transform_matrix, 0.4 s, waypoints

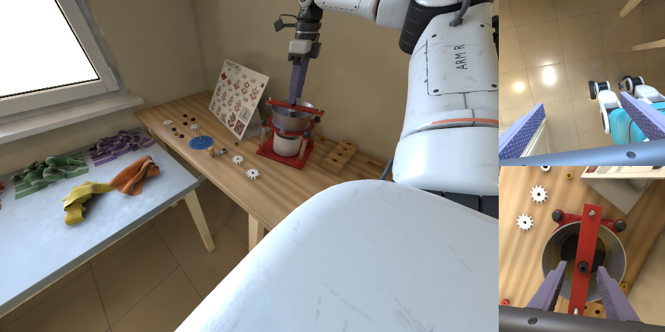R 432 -604 243, 0 0 -100, 23 -97 0, 52. L 257 270 308, 0 0 -100, 0 -100 0, 128. Base. Head -46 43. Camera 128 -60 469, 51 -52 -68, -72 -70 0
right matrix: 0.972 0.234 -0.003 0.432 0.234 -0.972 0.004 -0.604 -0.002 -0.005 -1.000 0.243; gripper: 0.052
left matrix: 1.000 0.000 0.000 0.257 0.000 -1.000 0.000 0.270 0.000 0.000 -1.000 0.308; gripper: 0.128
base: 0.000 0.000 0.000
head: -0.798 0.750

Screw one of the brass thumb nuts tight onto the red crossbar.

right matrix: 0.941 0.338 -0.004 0.397 0.338 -0.941 0.003 -0.525 -0.003 -0.004 -1.000 0.252; gripper: 0.049
head: -0.797 0.750
